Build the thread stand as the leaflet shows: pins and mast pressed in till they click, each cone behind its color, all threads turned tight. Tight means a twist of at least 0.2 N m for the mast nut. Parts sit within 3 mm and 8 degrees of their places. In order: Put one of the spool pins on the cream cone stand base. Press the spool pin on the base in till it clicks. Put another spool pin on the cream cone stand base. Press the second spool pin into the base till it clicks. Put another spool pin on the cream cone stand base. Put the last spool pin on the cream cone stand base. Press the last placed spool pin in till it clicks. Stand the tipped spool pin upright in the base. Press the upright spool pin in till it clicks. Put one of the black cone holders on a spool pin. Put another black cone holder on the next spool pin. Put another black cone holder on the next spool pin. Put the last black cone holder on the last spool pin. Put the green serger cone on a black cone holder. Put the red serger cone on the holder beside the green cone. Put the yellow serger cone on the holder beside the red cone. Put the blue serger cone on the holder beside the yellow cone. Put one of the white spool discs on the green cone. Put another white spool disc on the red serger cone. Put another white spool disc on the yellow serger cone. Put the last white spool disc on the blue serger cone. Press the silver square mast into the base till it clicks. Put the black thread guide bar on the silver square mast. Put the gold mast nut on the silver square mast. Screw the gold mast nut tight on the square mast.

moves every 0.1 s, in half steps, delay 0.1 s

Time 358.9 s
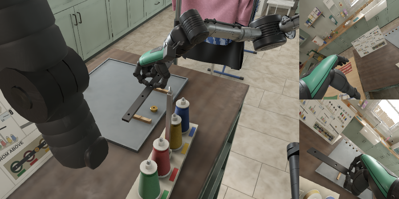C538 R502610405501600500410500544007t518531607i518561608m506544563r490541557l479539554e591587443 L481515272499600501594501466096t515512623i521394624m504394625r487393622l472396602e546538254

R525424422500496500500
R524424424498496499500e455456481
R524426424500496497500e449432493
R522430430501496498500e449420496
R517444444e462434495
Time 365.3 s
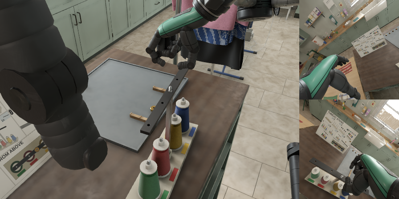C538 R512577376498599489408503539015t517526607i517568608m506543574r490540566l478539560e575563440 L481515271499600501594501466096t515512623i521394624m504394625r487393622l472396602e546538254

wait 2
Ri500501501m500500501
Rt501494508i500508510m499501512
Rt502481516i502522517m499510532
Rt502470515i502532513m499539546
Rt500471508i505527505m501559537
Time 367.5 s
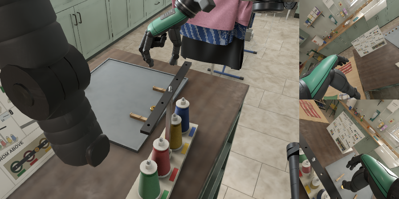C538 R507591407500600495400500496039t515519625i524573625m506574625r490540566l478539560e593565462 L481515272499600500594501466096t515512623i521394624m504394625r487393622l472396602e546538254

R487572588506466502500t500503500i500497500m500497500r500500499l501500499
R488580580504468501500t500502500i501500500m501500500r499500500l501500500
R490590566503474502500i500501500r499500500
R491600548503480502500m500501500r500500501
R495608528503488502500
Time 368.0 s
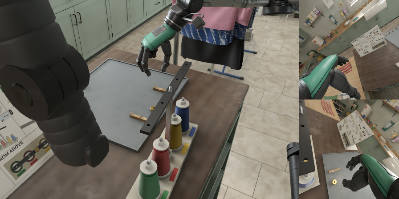C538 R504612427501600499405500469035t515522625i524572625m507572625r489540566l479539560e604570467 L481515272499600500594501466096t515512623i521394624m504394625r487393622l472396602e546538254

R498610513502494501500e506528487
R498608506
R499594502
R501574498
R500546500
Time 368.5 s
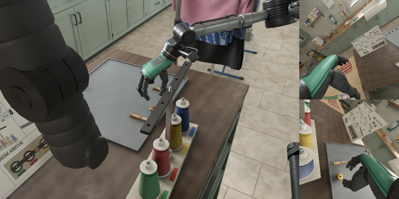C538 R504638430501600500407501464036t515522625i524573625m506572625r490540567l479539560e605577464 L481515271499600500594501466096t515512623i521394624m504394625r487393622l472396602e546538254

R500520500
hold
hold
hold
R499522502
R497542500
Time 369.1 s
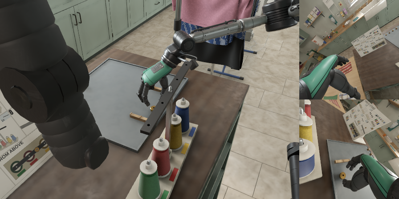C538 R504642430500600500407500464036t515522625i524573625m506572625r490540567l479539560e606580462 L481515271499600500594501466096t515512623i521394624m504394625r487393622l472396602e546538254

R498546499
R498534499
R500520500
hold
hold
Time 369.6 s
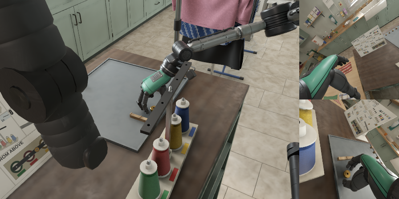C538 R503651430500600500407501464036t515522625i524573625m506572625r490540567l479539560e605583459 L481515271499600500594501466096t515512623i521394624m504394625r487393622l472396602e546538254

hold
Rt500506500i500495500m500495500
hold
Ri500495500m500495500
Rt500505500i500495500m500495500
Rt500505500i500495500m500495500
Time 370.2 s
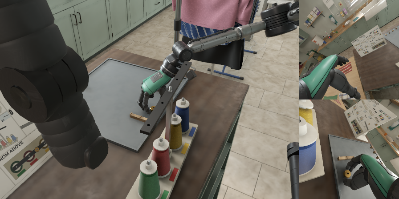C538 R503652430500600500407500464026t515527625i524568625m506568625r490540567l479539560e605583459 L481515271499600500594501466096t515512623i521394624m504394625r487393622l472396602e546538254

Rt500505500i500495500m500495500
Rt500499500i500499500m500495500
Rt500504499i500498499m500499499r500500499
Rt501510497i499495498m500498498r500500498l500501498
Rt501516495i499493498m500497498r500500497l500500497
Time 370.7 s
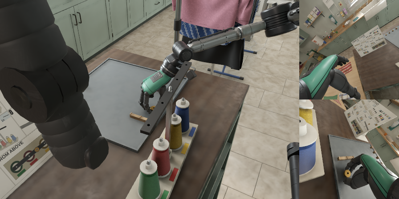C538 R503651430500600500407500464020t515528625i524564626m506562626r490540566l479539560e605583459 L481515271499600500594501466096t515512623i521394624m504394625r487393622l472396602e546538254

R500486500t501514496m500495498r500500497l501500497
R500462500r500500497l501500497
R501432498500496500500t502512497i499492498r500500497
R502408490500490500500r500500497l500500498
R503398478500482500500t502513496m500494498r500500497l500500498
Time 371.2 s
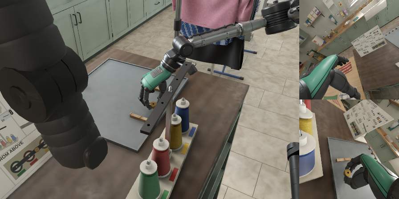C538 R503645430500600500407500464017t515531624i524564626m506563625r490540562l479539555e605581461 L481515271499600500594501466096t515512623i521394624m504394625r487393622l472396602e546538254

R507404469500472500500t502514496i498492498l500501498e489464516
R508414461500464500500r500501497l500501498
R507422459500460500500l500501498
R505430457498460499500
R505434457500460500500i499491497r500501499l500501499
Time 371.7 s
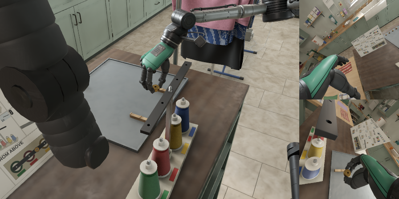C538 R505622422499600501419500442017t515531624i524564626m507562625r490541558l479540552e603573465 L481515272499600500594501466096t515512623i521394624m504394625r487393622l472396602e546538254

R507438459500460500500
R508440457500460500500
R507440459498462499500r499501499
R507442459500462500500
R507446459500462500500
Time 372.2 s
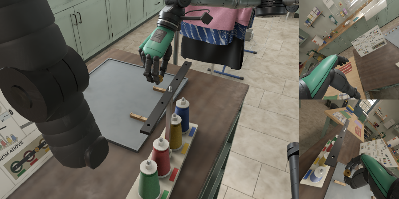C538 R506606411499600500444500417017t515531624i524564625m507562625r490542557l478541551e595568462 L481515271499600500594501466096t515512623i521394624m504394625r487393622l472396602e546538254

R505448457500460500500
R507450459500460500500
R507450459500460500500
R507452459500462500500
R507454459500462500500
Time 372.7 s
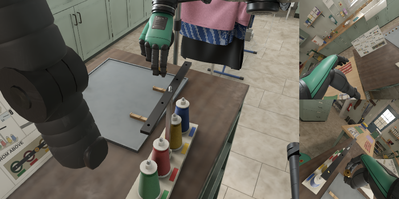C538 R508592401499600500476500403017t515531624i524564625m507562625r490542556l478541551e586564456 L481515271499600500594501466096t515512623i521394624m504394625r487393622l472396602e546538254

R507458459501460498500e462472464
R508460457500460500500e462468464
R507460456500460500500
R507462459500462500500
R507464459500462500500
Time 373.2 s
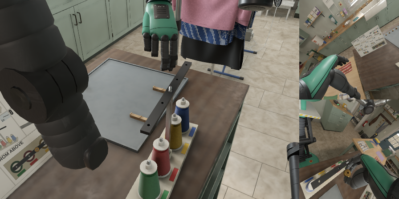C538 R510581390499600499511500401017t515531624i524564625m507562625r490542556l478541551e576556446 L481515271499600500594501466096t515512623i521394624m504394625r487393622l472396602e546538254

R508466457500462500500e469458457
R508468457500460500500e470456452
R507472459502460501500e475450453
R506490463500466500500e481468457
R504516473500476500500e489490470
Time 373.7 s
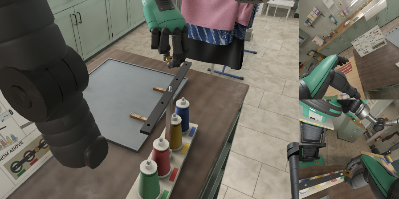C538 R512573379499600499545500411017t515531624i524564625m507562625r490542556l478541551e569547434 L481515272499600500594501466096t515512623i521394624m504394625r487393622l472396602e546538254

R502526487500488500500e494508484
R501516496500496500500e500502497
Rt503514496m499495498r500501499
hold
hold
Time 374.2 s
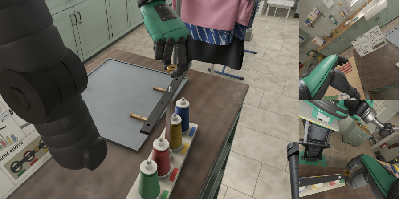C538 R512576375500600499555500417017t515531624i524564625m506562625r490542556l478541551e567545430 L481515272499600500594501466096t515512623i521394624m504394625r487393622l472396602e546538254

R499514502501500498500
R496530502502500497500
R493536503502500494500
R494532501
R499524502502500497500
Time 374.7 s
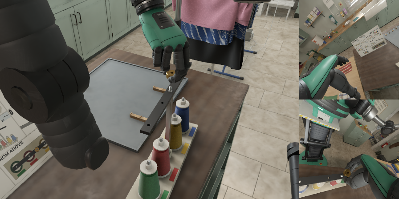C538 R511581375502600500555499417017t516531624i524564625m506562625r490543556l478541551e567547429 L481515271499600500594501466096t515512623i521394624m504394625r487393622l472396602e546538254

R500516500
R500510500
R500510500
R502512501
R502514501
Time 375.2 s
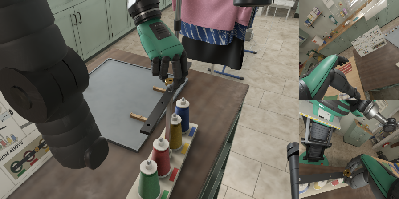C538 R511585376503600501555499417017t516531624i524564625m506562625r490543556l478541551e566549428 L481515271499600500594501466096t515512623i521394624m504394625r487393622l472396602e546538254

hold
R500502500
hold
hold
R502500501500528500500
R503498502500556500500t501514496m500496499
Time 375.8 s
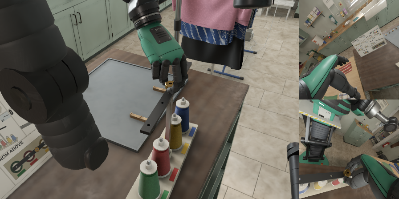C538 R511587376503600501555499417017t516531624i524564625m506562625r490543556l478541551e567550428 L481515271499600500594501466096t515512623i521394624m504394625r487393622l472396602e546538254

R504498505497576500500
R505498503497584500500e545518585
R504498501498590499500
R504498501498594499500
R504498501498592499500
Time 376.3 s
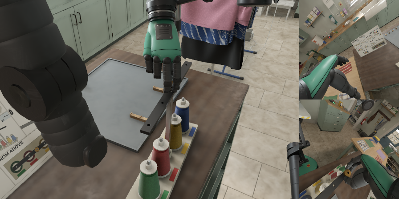C538 R511587376503600499494500400017t514531624i524564625m506562625r490543556l478541551e576555446 L481515272499600500594501466096t515512623i521394624m504394625r487393622l472396602e546538254

R504498501498588499500
R503498502498582499500
R503498502499570502500e517478524
R503498502499542502500
R502498501500516500500t504513496m500494497
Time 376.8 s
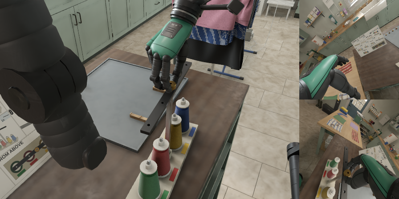C538 R512587376501600497428499431017t514532624i524564625m506563625r490543556l478541551e584552457 L481515271499600500594501466096t515512623i521394624m504394625r487393622l472396602e546538254

hold
hold
R502500501500528500500
R502500501501556498500
R502500501501576498500
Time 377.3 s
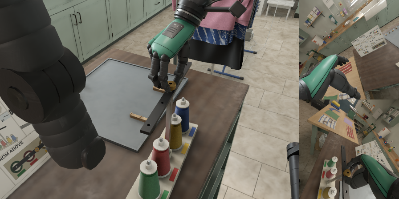C538 R512588376501600496419499441017t515531624i524564625m506562625r490543556l478541551e584551458 L480515272499600500594501466096t515512623i521394624m504394625r487393622l472396602e546538254

R502500501501584498500
R502500501500590500500
R503502500501594498500
R504502498501594498500i498490497m500496499e455490439
R506502499501590498500
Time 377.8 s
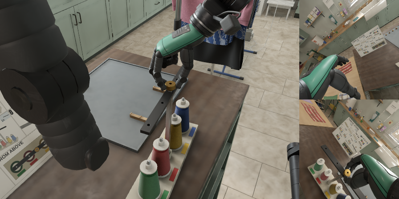C538 R512587377499600497401499512016t516531624i524564625m506562624r490543556l478541551e578549451 L481515271499600500594501466096t515512623i521394624m504394625r487393622l472396602e546538254

R504502498501582498500e461484434
R501502498501570498500e468466441
R501502498501542498500
R502502501
hold
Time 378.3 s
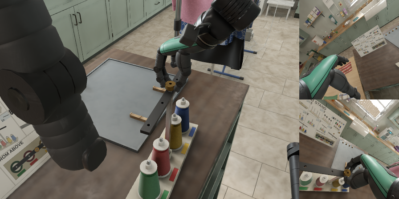C538 R512587376497600499428498569017t515531624i524564625m506562625r490543556l478541551e569544436 L481515271499600500594501466096t515512623i521394624m504394625r487393622l472396602e546538254

hold
R500498500t501510497i498493498m500497499e498486496
R500494497t500504499i499498499m500499499e498478496
Rt500499500i500501500m500501500e500478500
Rt500499500m500501500
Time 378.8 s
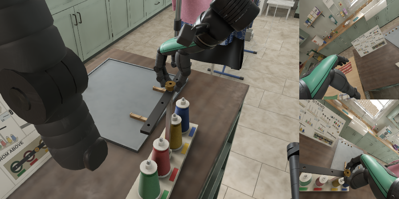C538 R512587376497600499429499570017t515531624i524565625m506562625r490543556l478541551e569542436 L481515271499600500594501466096t515512623i521394624m504394625r487393622l472396602e546538254

R500496500500496500500t500498500i500502500m500502500
R500496500500490500500t500498500i500502500m500502500
R501494498500456500500t500495500i500505500m500505500r500499501l500499501e518488540
R502490501499420502500i500503500m500505500r500499502l500499504
R502492504499398502500r500498506l500499503
